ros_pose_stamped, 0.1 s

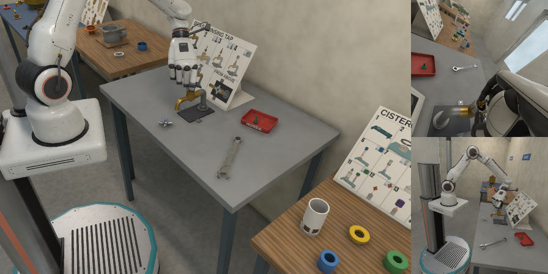R 536 142 971, 1 -3 -100, -17 -98 3, 15, tips 19 38 155, 25 87 156, 9 62 95, -14 58 85, -30 57 76. Base. Camera 223 -875 1570, 28 73 -62, 94 -33 4
pose: {position: {x: 0.5365, y: 0.1417, z: 0.9715}, orientation: {x: 0.996, y: -0.086, z: 0.006, w: 0.016}}
gripper: {position: 0.0155}
thumb: {thumb_x: 0.0193, thumb_y: 0.0378, thumb_z: 0.1549}
index: {index_x: 0.0250, index_y: 0.0873, index_z: 0.1565}
middle: {middle_x: 0.0092, middle_y: 0.0618, middle_z: 0.0946}
ring: {ring_x: -0.0136, ring_y: 0.0576, ring_z: 0.0850}
little: {little_x: -0.0301, little_y: 0.0574, little_z: 0.0762}
base: {forward: 0.0000, left: 0.0000, turn_left: 0.000}

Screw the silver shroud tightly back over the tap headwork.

pose: {position: {x: 0.5372, y: 0.1428, z: 0.9706}, orientation: {x: 0.949, y: -0.314, z: -0.005, w: 0.015}}
gripper: {position: 0.0004}
thumb: {thumb_x: 0.0261, thumb_y: 0.0514, thumb_z: 0.1499}
index: {index_x: 0.0269, index_y: 0.0756, index_z: 0.1513}
middle: {middle_x: 0.0092, middle_y: 0.0623, middle_z: 0.0906}
ring: {ring_x: -0.0142, ring_y: 0.0585, ring_z: 0.0810}
little: {little_x: -0.0301, little_y: 0.0584, little_z: 0.0733}
